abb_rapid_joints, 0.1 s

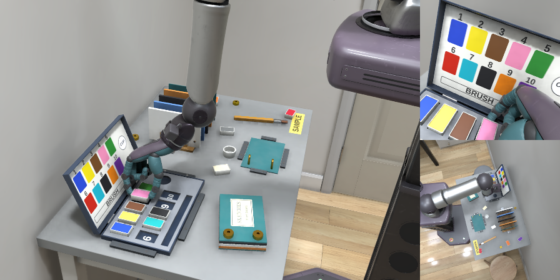R joints -15 85 8 91 -14 -36 24, 495 256 31, -9 36 -93, 98 19 -2, 23, tips 15 20 124, 15 73 125, 6 44 68, -9 41 61, -21 40 55. Torso joints 904. Base. Camera 27 931 705, 34 -77 -54, -90 -43 4
MoveAbsJ [-15.4,85.5,8.0,91.2,-13.6,-35.8,24.0], vmax, fine, tool0;
g_MoveTo 23.5;
Set_thumb [14.8,20.0,124.4];
Set_index [14.7,73.3,125.1];
Set_middle [6.5,43.6,67.9];
Set_ring [-9.5,40.8,60.6];
Set_little [-21.4,40.0,55.1];
Set_torso [903.6];
Set_base [0.0,0.0,0.0];

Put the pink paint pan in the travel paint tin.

MoveAbsJ [-15.2,86.0,8.1,90.6,-14.1,-35.4,24.1], vmax, fine, tool0;
g_MoveTo 8.9;
Set_thumb [15.4,24.8,123.8];
Set_index [15.2,68.9,124.5];
Set_middle [6.5,43.6,67.8];
Set_ring [-9.5,40.9,60.4];
Set_little [-21.2,40.0,55.1];
Set_base [-0.2,0.2,0.0];
